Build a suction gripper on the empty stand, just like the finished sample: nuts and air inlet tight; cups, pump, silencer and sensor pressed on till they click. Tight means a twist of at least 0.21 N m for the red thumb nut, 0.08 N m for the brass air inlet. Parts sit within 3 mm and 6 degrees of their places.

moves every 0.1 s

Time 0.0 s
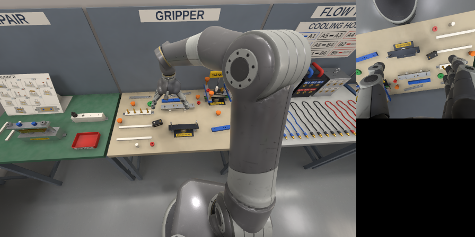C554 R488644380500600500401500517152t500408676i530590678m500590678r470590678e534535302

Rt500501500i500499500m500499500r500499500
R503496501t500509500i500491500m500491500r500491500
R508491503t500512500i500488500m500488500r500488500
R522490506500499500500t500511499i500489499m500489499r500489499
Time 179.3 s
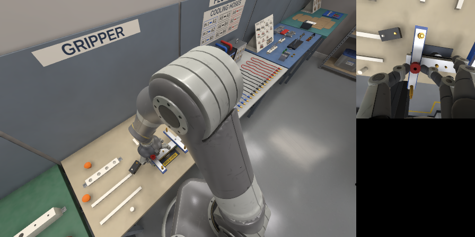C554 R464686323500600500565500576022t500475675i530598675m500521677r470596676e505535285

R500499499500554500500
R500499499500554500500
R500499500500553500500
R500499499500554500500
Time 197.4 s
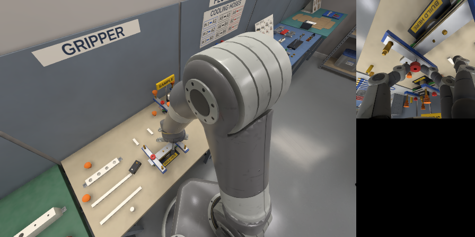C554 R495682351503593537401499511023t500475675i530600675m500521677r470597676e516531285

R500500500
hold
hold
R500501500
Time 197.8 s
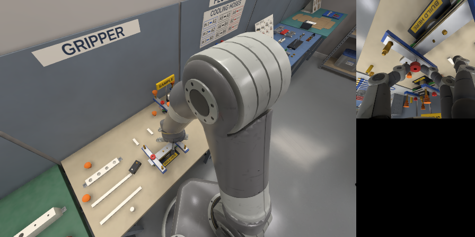C554 R495683351503593537401499511023t500475675i530600675m500521677r470597676e516531285

R500503500
R500506500
R500508500
R500506499
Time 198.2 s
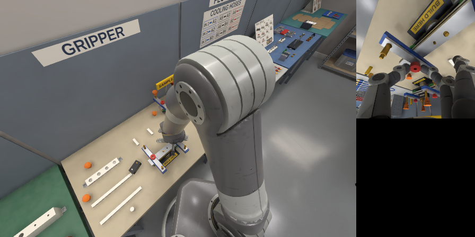C554 R495685351503593537401499511023t500475675i530600675m500521677r470597676e513532286

R500502499
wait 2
Rt500506498m500492497r500499500
Rt500501500m500498500r500499500
Rt500499500m500501500r500501500
Rt500497500m500502500r500501500
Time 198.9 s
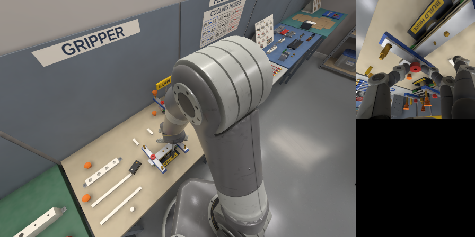C554 R495685350503593537401499511025t500474675i530600675m500523678r470597676e512532286

Rt500496500m500503500
R500500500t500494500i500503498m500506500r500503498
Rt500493500i500514491m500508500r500514491
Rt500495500i500519488r500520487
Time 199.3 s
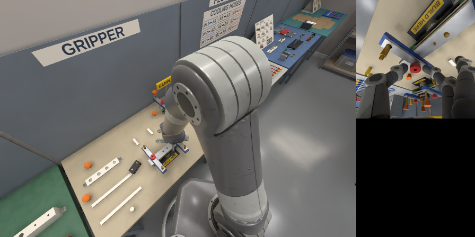C554 R495685350503593537401499511038t500468675i530607670m500529678r470605671e512532286

Ri500516489
Ri500512491r500513491
R500498500i500507494r500509493
R500491500i500505496r500506495
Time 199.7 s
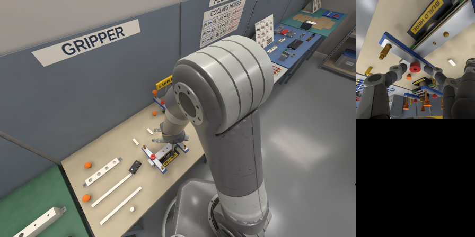C554 R495685350503593537401499511042t500466675i530622659m500531678r470622659e512532286

R500486500500498500500r500503497
R502487500499492500500i500502498r500502498
R501491500497487500500
R501493501496485500500
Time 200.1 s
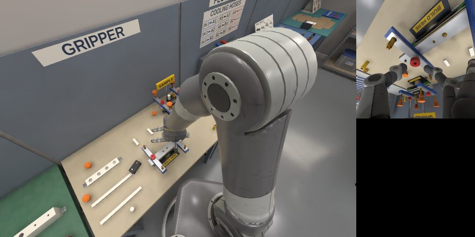C554 R495679350498594535400499497042t500466675i530624657m500532678r470624657e521529285

R501493502496484500500
R501492501496484500500e524497504
R501493500496484499500e520498503
R500494500496483499500e519499504
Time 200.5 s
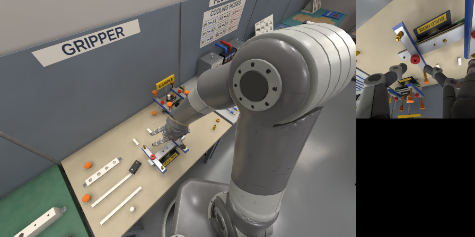C554 R495676350492596528404500473042t500466675i530625657m500532678r470624657e531528286

R500494501496483499500
R500494502497483499500
R501494501497482499500
R500492501496478498500
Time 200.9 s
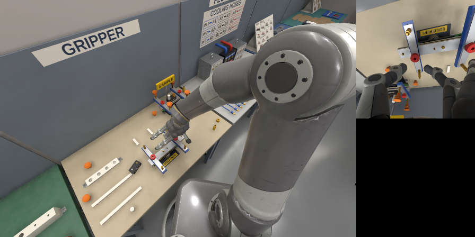C554 R495673351487597520415500448042t500466675i530625657m500532678r470624657e540528288

R500491502495473496500
R501491502494470495500
R500496501494465494500
R500503501495458492500
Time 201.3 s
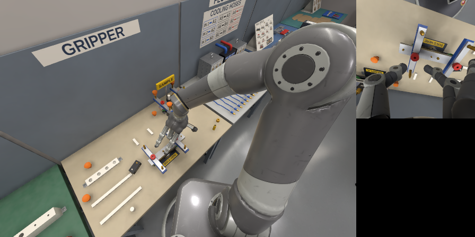C554 R495671351489599506450500413042t500466675i530625657m500532678r470624657e548530294

R500510502497457491500
R499515502498459491500
R499516500499469493500
R499514500500481496500
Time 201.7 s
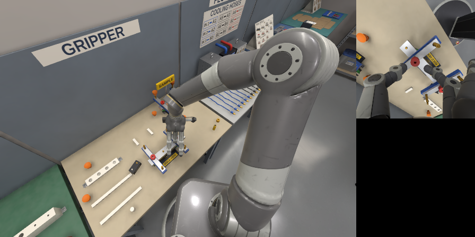C554 R495677351499600500502500400042t500466675i530625657m500532678r470624657e550537305

R500508500500491498500
R500503500
hold
hold
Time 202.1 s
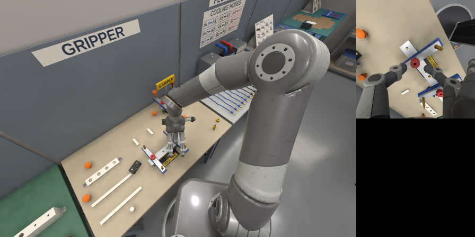C554 R495678351500600500507500400042t500466675i530625657m500532678r470624657e549538308

R500504500
R500509499
R500512499
R500511500
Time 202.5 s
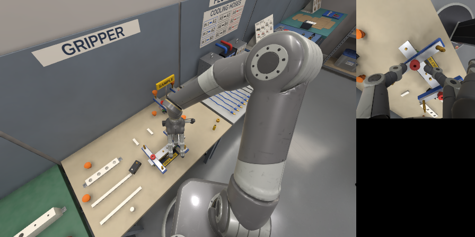C554 R495682351500600500507500400042t500466675i530625657m500532678r470624657e548540310

R501510500
R501508500
R500505500
hold
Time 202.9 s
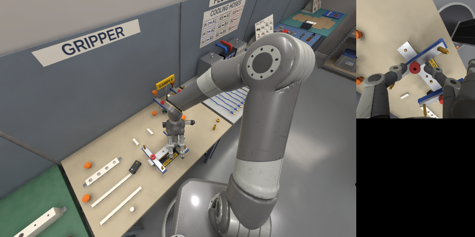C554 R495685351500600500507500400042t500466675i530625657m500532678r470624657e547542313

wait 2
Rt500507500m500492500
R500501500500501500500t500511500m500489500
Rt500511500m500489500
R500500500500501500500t500501500m500498500
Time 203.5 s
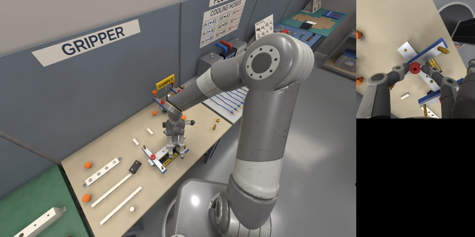C554 R495686351500600500506500400026t500474676i530625657m500523678r470624657e547542313

R500500499500502500500t500504498i500496503m500493497r500496503
R500500499500505500500t500509496i500493506m500484493r500493506
R500500499500524500500t500514495i500493506m500480492r500492506
R500499500500544500500i500492506r500492506
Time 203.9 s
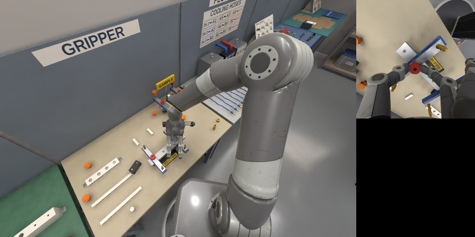C554 R495686351500600500497500400023t500474675i530620661m500520677r470620661e546541312

R500499500500553499500t500514496i500492506m500481493r500492506
R500499500500554499500i500492506r500492505
R500499500500554500500i500492505r500492505
R500499500500554500500t500514495i500492505r500492505
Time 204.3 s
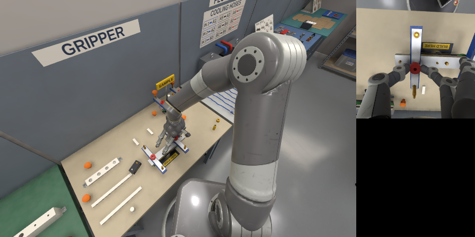C554 R495686351500600500420500440022t500475675i530610668m500520677r470609668e539539309

R500499500500554500500i500492505m500480492r500492504
R500499500500554500500i500492505r500492504
R500499500500555500500i500493504r500493504
R500499500500554500500
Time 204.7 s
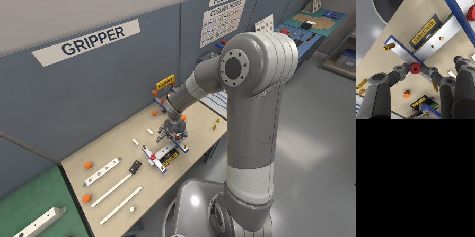C554 R495686352500600500402500520022t500475675i530600674m500521677r470600673e532537306

R500499500501554500500r500495503
R500499500500554500500
R501499500500554500500
R501500500500554500500i500498500
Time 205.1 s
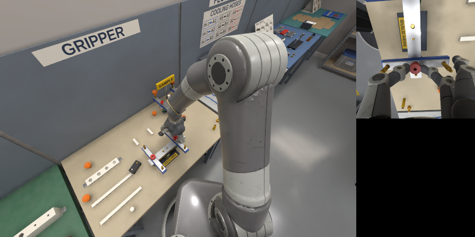C554 R495686352500600500448500586022t500475675i530598675m500521677r470595676e526536303

R500499500500554500500
R500499500500554500500i500498501
R501500499500554500500
R501499499500554500500
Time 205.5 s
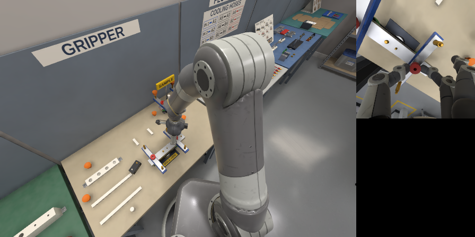C554 R495686352500600500529500596022t500475675i530596676m500521677r470595676e519536300

R500499499500554500500
R500500499500554499500
R500499499500554499500
R500499499500554500500
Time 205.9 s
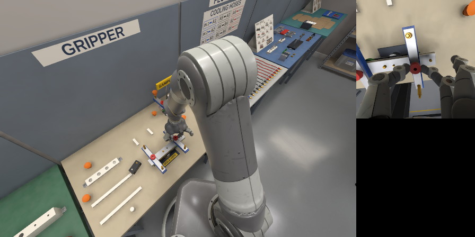C554 R495686352500600500590500543022t500475675i530596676m500521677r470595676e512537296

R501499499500555500500
R500499499500554500500
R500499499500554500500
R500498499501554500500
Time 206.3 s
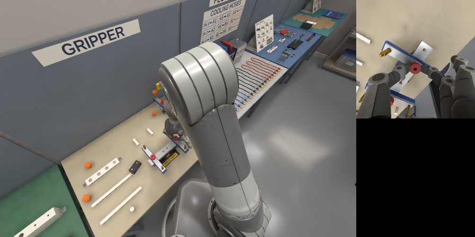C554 R495686351500600500592500461022t500475675i530596676m500521677r470595676e505538293

R500497499501554500500
R500497499500550500500
R500497500500531500500
hold
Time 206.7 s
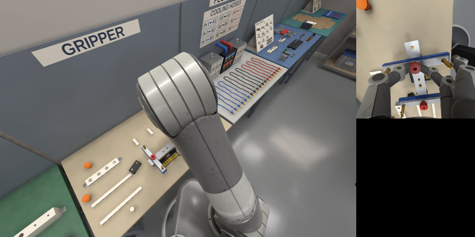C554 R495686351500600500547500412022t500475675i530596676m500521677r470595676e498540289

hold
hold
Ri500499500m500481493
Rt500506498m500491497
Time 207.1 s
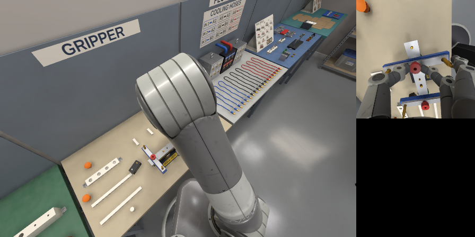C554 R495686351500600500547500412022t500475675i530595676m500521677r470595676e498540289

R501497499500498500500t500499500i500501500m500500499
R501497499500494500500t500498500i500501500m500501500
R500498499500487500500t500497500m500502500
R500499500500470500500t500497500m500503500
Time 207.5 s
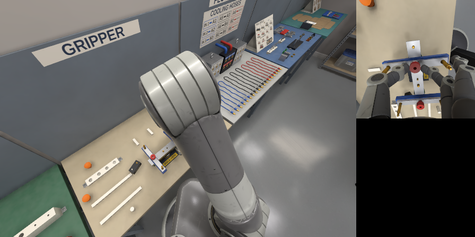C554 R495685351500600500561500421028t500472675i530596676m500523677r470595676e499539289

R501500500500454500500m500503500
R501501500500448500500t500498500
R501500500500447500500t500499500i500509495m500503500r500510495
R500500501500447500500i500516491m500503500r500519490
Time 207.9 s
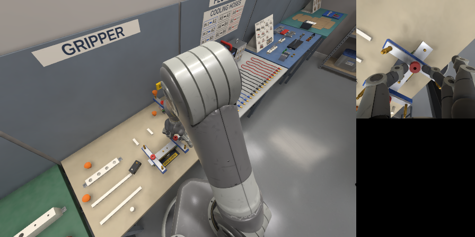C554 R495685351500600500599500487033t500470676i530600674m500526677r470600674e507537292

R500500501500446500500i500520487r500520488
R500500501499446500500t500499500i500516489r500515490
R500500500499447500500i500513490r500510491
R500500500500447500500i500509493r500511491
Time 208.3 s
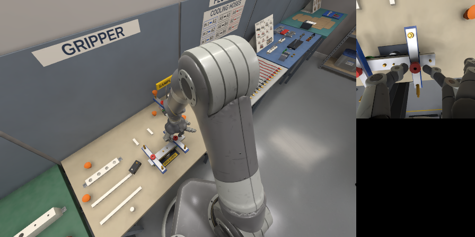C554 R495685352500600500576500565036t500469676i530620661m500528677r470618663e514536296

R500500500500447500500
R500500500500447500500i500503498r500505496
R499500500499447500500r500503497
R500500500499447500500m500501500
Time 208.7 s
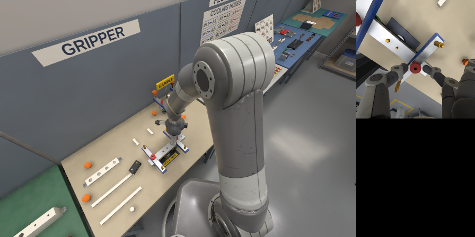C554 R495685352501600500505500600036t500469676i530624658m500528677r470623658e520536299

R500500500500447500500i500501499
R500500500500447500500
R500500500499447500500
R500500500499447500500
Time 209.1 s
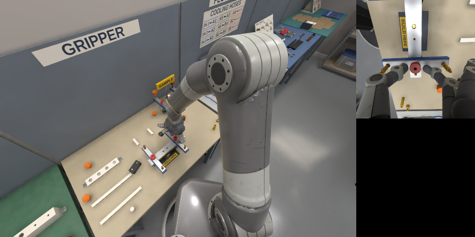C554 R495685352500600500430500571037t500469676i530623658m500529678r470624657e526536303

R500500499500447500500
R500500499500447500500
R500500499500447500500
R500500500500447500500
